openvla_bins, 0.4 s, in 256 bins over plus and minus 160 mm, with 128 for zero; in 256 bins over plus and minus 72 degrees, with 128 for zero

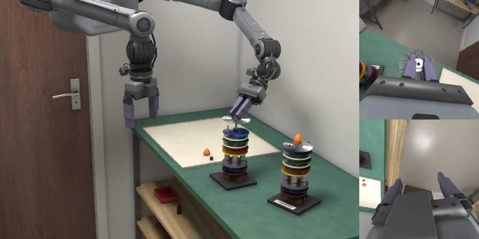R -113 -2 1626, -1 94 33, -63 25 -73, 94. L 204 -21 1942, -59 76 -25, -64 -26 72, 19. Base. Camera 893, 0 -94 -33

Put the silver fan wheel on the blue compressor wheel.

128 128 128 128 128 128 255 128 130 129 128 128 128 1 128 128 128
